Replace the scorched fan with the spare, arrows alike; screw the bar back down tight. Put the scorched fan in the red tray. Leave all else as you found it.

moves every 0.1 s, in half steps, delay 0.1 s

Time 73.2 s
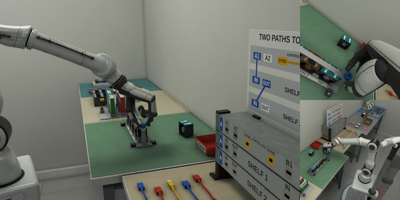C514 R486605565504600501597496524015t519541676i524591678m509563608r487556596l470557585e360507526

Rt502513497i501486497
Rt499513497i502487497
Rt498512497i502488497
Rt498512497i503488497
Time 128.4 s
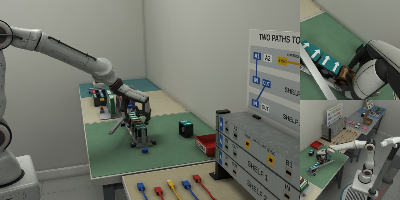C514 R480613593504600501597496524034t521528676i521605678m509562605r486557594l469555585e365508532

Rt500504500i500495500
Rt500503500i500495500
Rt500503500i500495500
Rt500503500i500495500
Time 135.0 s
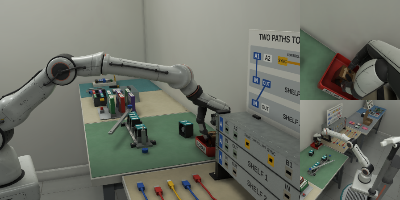C514 R557614550504600501597496525020t522538676i523593678m509565589r486561580l469559572e421540528

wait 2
R497498501t503519495i502480494
Rt501507498i501492498
Rt500499500i500501500
hold
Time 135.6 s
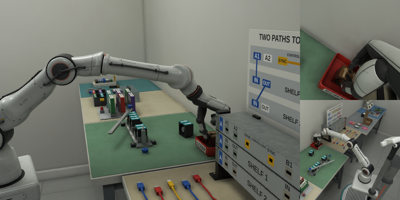C514 R557614550504600501597495525021t523536676i522593678m509565589r486561580l469559572e421540529

R498498499t499499500i500502500
Rt500498500i501502500
Rt500495500i501506500m500499502r500499501l500499501
Rt500492500i500509500m500499507r500499502l501497504
Rt499495500i498507500m500497510r500497509l501497508
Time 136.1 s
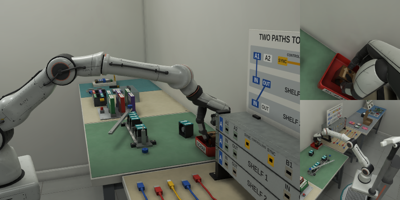C514 R557614550504600501597496525028t522532676i523599678m509564590r486560580l469558573e421540528

Rm499498511r500498506l501500506
R497496501i499502500m499500508l501500504
R497476501t500498501i500502500m500501505r500500503l501500502
R496452503m500500503l500500502
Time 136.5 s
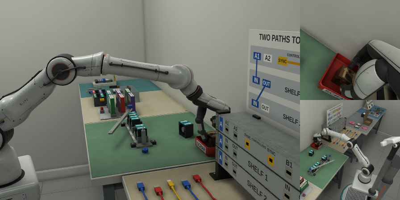C514 R557614550504600501597496525034t521528676i521605678m509562603r486558587l469556580e421540529

R485438519500498500500t500499500m500500502r500500503l500500502
R472442544500494500500r500500503l500500502
R458464571500488500500r500500503
R448486585499486502500r500500503l501499502
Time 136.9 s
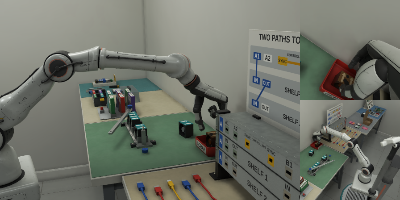C514 R553602557505600502596495528036t521527677i521606678m509562605r486558592l469556583e416535531

R443498594499484502500
R443496594500484500500
R443498590500484500500
R447500587500484500500
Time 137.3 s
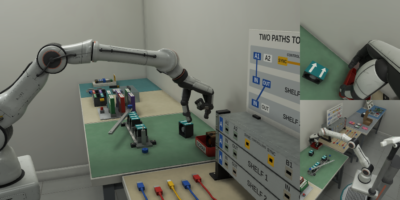C514 R541601577505600501592495539036t521527677i521606678m509562605r486557594l470555585e409528537

R458508571502490501500
R471512546502496501500
R483512523
hold
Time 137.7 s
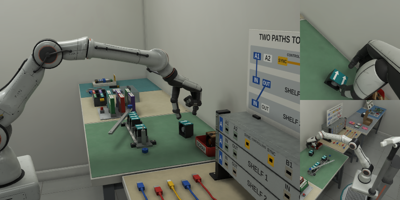C514 R533604591505600501589495545036t522527677i521606678m509562605r486558594l470555585e405526540

hold
hold
hold
hold
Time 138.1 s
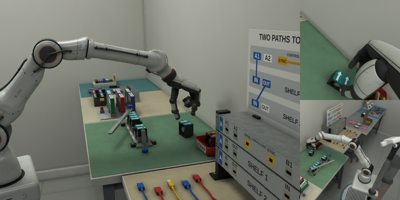C514 R533604591504600502589495545036t521527677i521606678m509562605r486558594l470555585e405527540

hold
R497498496
hold
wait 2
R502512501500504500500
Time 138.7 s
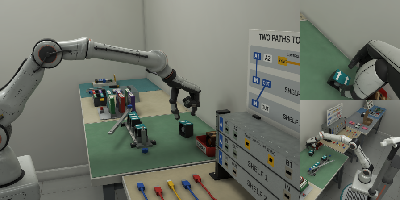C514 R533604590504600502589495545036t521527677i521606678m509562605r486558594l470555585e405526540

R503528504500506500500
R501538503500504500500
R500538500500502500500
R498534499
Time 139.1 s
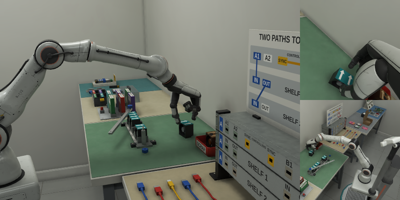C514 R534611591504600502591496542036t521527677i521606678m509562605r486558594l470555585e407528541

R498526499
R498512499
hold
hold
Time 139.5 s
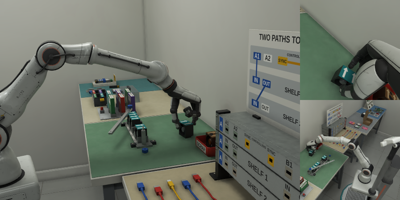C514 R534615591504600502591496542036t521527677i521606678m509562605r486558594l470555585e408529541

Rt500503500i500496500
Rt500505500i500494500
Rt500505500i500494500
Rt500504500i500494500
Rt500504500i500494500
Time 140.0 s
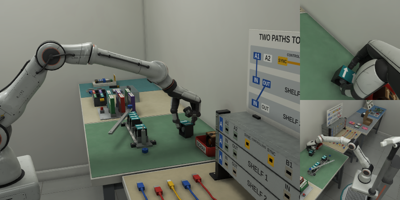C514 R534615591504600502591496542029t522531677i522601678m509562605r486558594l470555585e408529541

Rt500504500i500494500
Rt500504500i500493500
Rt500504500i500493500
Rt499500500i500497499
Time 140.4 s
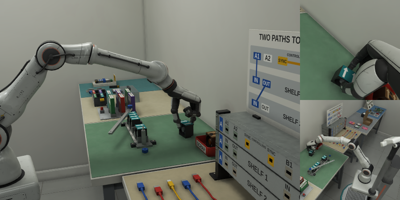C514 R534615591504600502591496542022t522535677i522594679m509562605r486558594l470555585e408529541

R498500499t501509498i501490497m500500498r500500498l500500498
Rt501519495i502481494m500499495r500500496l501500496
Rt502527493i503476492m500500495r500500496
Rt502525493m500500495r500500496l501501496
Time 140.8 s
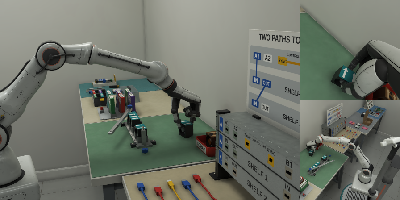C514 R534615591504600502591496542019t521537676i521592678m509562602r486557591l470555582e408529541

Rt502525493i504475492m500500496r500500496l501501496
Rm500500496r500500496
Rm500500496r499501496l500501497
Rm500500496r499501496l500501497
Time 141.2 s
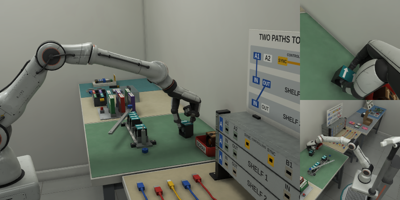C514 R534615591504600502591496542019t521537676i521592678m509562596r486557586l470556577e408529541

R498494499m500500496r500501496l500501497
R494476499500502500500m500500496r500501496l500501497
R489452499
R475428500501502498500m500502498r499502498l500501498
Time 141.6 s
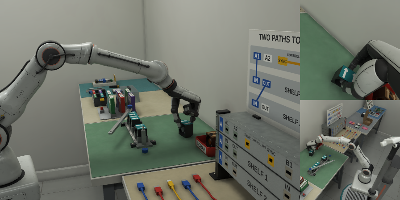C514 R533613591504600502591496541019t521537676i521592678m509562591r486558581l469558573e406527541

R459418501500504500500
R433430503500506500500
R412454503499508502500
R401472504499508502500
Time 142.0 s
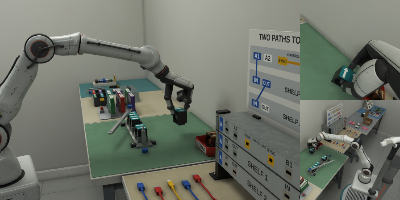C514 R522598592505600502593495538020t521537676i521592678m509564589r486560580l469559572e392518538

R397482502499508502500
R399490503499508502500
R398494505499508502500
R396496504498510504500
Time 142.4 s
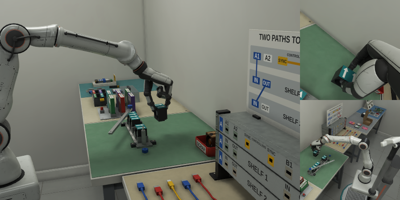C514 R500595592506600502595494531020t521537676i521592678m509564589r486560580l469559572e373510534

R402498502498510504500
R424500503498508504500
R447502501
R472502501498502504500
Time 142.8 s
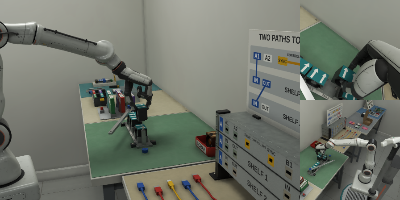C514 R482595593505600501597494525020t521537676i521592678m509564589r486560580l469559572e360507529

hold
R500498500
hold
R498500499
